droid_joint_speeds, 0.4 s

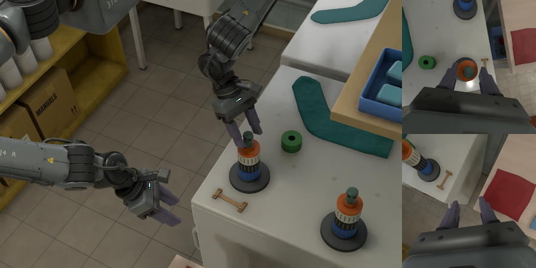R joints 80 88 -128 130 -15 -22 -109, 341 -309 1005, 44 30 -85, 57 -82 0, 46. L joints 70 11 -99 107 -73 -50 -20, 403 -47 1022, 45 -17 -88, -34 -94 0, 50. Torso joints 596. Base. Camera 790 -787 1991, -38 54 -75, 87 49 -9

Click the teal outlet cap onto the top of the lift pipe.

[0.00, 0.00, 0.00, 0.00, -0.01, 0.00, 0.00, 0.52, 0.28, -0.06, -0.14, 0.23, -0.14, 0.17, 0.43, 0.47, -0.002, 0.000, 0.000, 0.000]
